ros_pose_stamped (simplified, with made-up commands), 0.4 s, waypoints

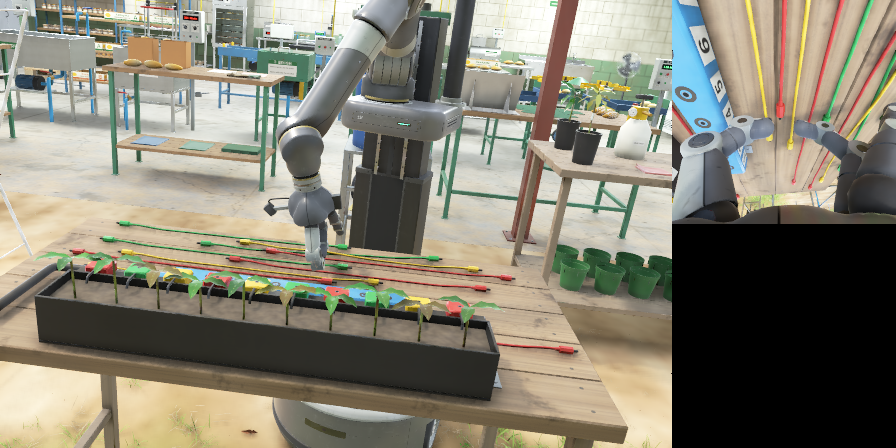R 561 61 56, -16 19 -97, -94 -32 9, 24, tips 0 -25 158, 30 125 157, 0 23 160, -30 125 157. Base. Camera 1640 534 572, -87 -36 -34, -41 91 9
pose: {position: {x: 0.5606, y: 0.0608, z: 0.0563}, orientation: {x: -0.803, y: 0.583, z: 0.119, w: 0.031}}
gripper: {position: 0.0239}
thumb: {thumb_x: 0.0000, thumb_y: -0.0247, thumb_z: 0.1576}
index: {index_x: 0.0303, index_y: 0.1247, index_z: 0.1569}
middle: {middle_x: 0.0000, middle_y: 0.0225, middle_z: 0.1599}
ring: {ring_x: -0.0303, ring_y: 0.1247, ring_z: 0.1569}
base: {forward: 0.0000, left: 0.0000, turn_left: 0.000}

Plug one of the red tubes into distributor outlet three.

pose: {position: {x: 0.5599, y: 0.0608, z: 0.0473}, orientation: {x: -0.803, y: 0.583, z: 0.118, w: 0.031}}
thumb: {thumb_x: 0.0000, thumb_y: -0.0244, thumb_z: 0.1575}
index: {index_x: 0.0303, index_y: 0.1250, index_z: 0.1573}
middle: {middle_x: 0.0000, middle_y: 0.0228, middle_z: 0.1600}
ring: {ring_x: -0.0303, ring_y: 0.1250, ring_z: 0.1573}
base: {forward: -0.0001, left: 0.0000, turn_left: 0.000}
